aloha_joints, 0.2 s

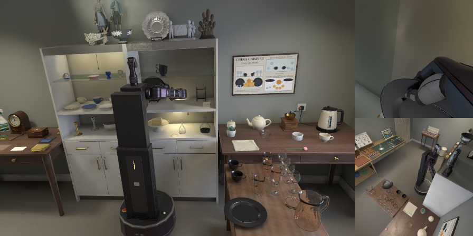R joints 73 39 -95 73 -106 -50 -68, 633 -82 1261, 5 84 54, 98 -14 13, 0, tips 14 34 104, 18 45 106, 3 44 105, -10 45 101, -22 44 91. Torso joints 800. Base. Camera -1772 -673 1790, 92 17 -35, 16 -99 -6
[1.273, 0.673, -1.653, 1.280, -1.848, -0.865, -1.180, 0.00, 0.014, 0.034, 0.104, 0.018, 0.045, 0.106, 0.003, 0.044, 0.105, -0.010, 0.045, 0.101, -0.022, 0.044, 0.091, 0.800, 0.000, 0.000, 0.000]

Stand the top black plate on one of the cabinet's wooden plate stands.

[1.277, 0.667, -1.658, 1.275, -1.825, -0.817, -1.161, 0.00, 0.018, 0.067, 0.084, 0.016, 0.024, 0.096, 0.004, 0.038, 0.103, -0.009, 0.041, 0.100, -0.022, 0.044, 0.091, 0.800, 0.000, 0.000, 0.000]
